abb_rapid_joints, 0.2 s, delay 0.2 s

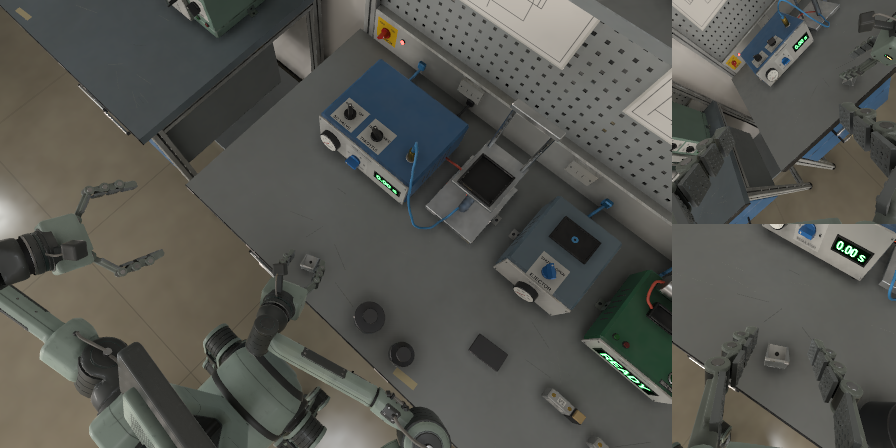R joints 96 19 -81 124 -127 88 80, 508 92 97, 68 30 -67, 40 -92 0, 62. L joints 48 103 23 130 -64 88 11, 350 299 346, 81 -14 -57, -41 -83 -37, 116. Torso joints 231. Camera 416 -110 1061, 21 21 -96, 69 -73 -1
T_ROB_R: MoveAbsJ [95.6,19.2,-81.4,123.8,-127.1,87.9,80.4], vmax, fine, tool0;
T_ROB_R: g_MoveTo 62.3;
T_ROB_L: MoveAbsJ [47.7,102.6,23.4,129.8,-64.2,88.4,11.4], vmax, fine, tool0;
T_ROB_L: g_MoveTo 116.0;
Set_torso [230.6];

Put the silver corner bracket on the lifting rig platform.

T_ROB_R: MoveAbsJ [94.5,19.1,-82.5,123.9,-128.8,87.4,80.9], vmax, fine, tool0;
T_ROB_L: MoveAbsJ [47.6,102.6,23.3,129.8,-64.2,88.4,11.3], vmax, fine, tool0;
